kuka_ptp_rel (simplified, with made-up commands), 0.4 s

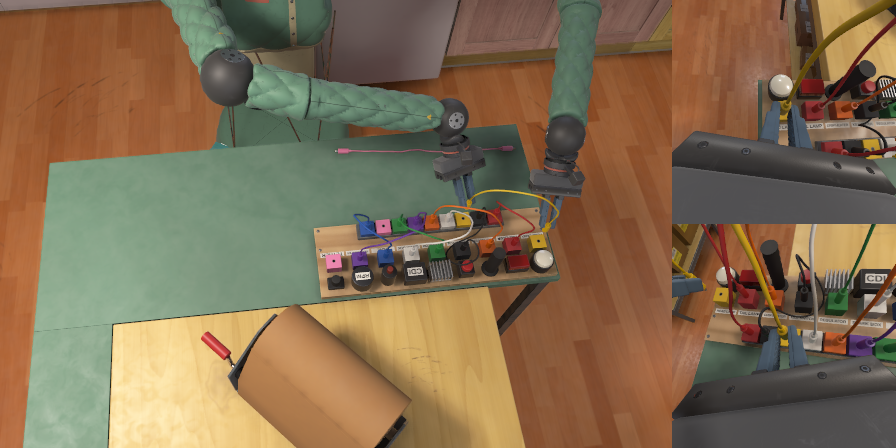R joints 106 -10 -106 82 62 -64 86, 789 422 110, 66 21 -72, 31 -95 1, 12. L joints 119 75 -123 97 88 -40 11, 864 602 106, 68 -14 -72, -22 -98 -1, 12. Torso joints 539. Base. Camera 1468 -5 1451, -43 7 -90, 12 99 2

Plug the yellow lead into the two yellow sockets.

R: PTP_REL {A1 -0.93, A2 -0.25, A3 -0.83, A4 -0.57, A5 -1.33, A6 0.96, A7 0.86}
R: GRIP(0.0)
L: PTP_REL {A1 -4.25, A2 -0.53, A3 3.22, A4 -1.08, A5 -0.75, A6 1.21, A7 0.41}
L: GRIP(0.0)
SET_torso({t1 -0.8})
